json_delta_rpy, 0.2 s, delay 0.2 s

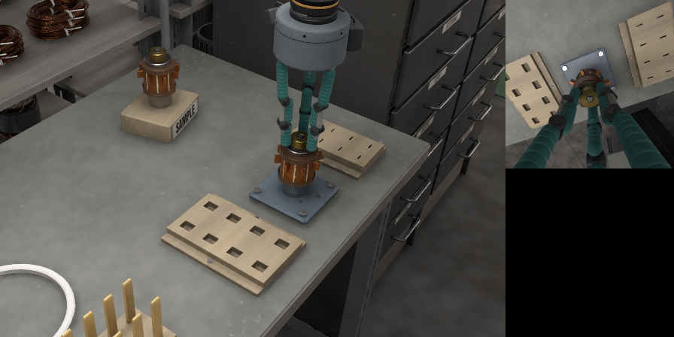R 563 109 119, 0 0 -100, 27 -96 0, 30. Camera 247 849 689, 37 -69 -62, -86 -50 4

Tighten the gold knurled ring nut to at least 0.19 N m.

{"arm": {"position": {"x": 0.1, "y": 0.3, "z": 0.1}, "rotation": {"roll": 0.2, "pitch": 0.5, "yaw": 24.4}, "grip": 0.34}}
